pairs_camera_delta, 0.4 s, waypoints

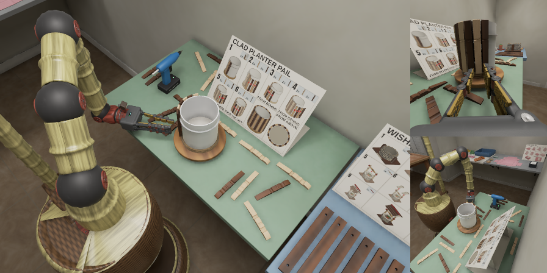R -147 -45 1148, 97 19 -12, -22 81 -54, 27. Base. Camera 1001, 0 -55 -83

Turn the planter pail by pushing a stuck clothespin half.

position x=-15 y=-3 z=+1 rotation rx=+0.1 ry=+0.1 rz=+0.2 | base forward=+0 left=+0 turn_left=+0.0
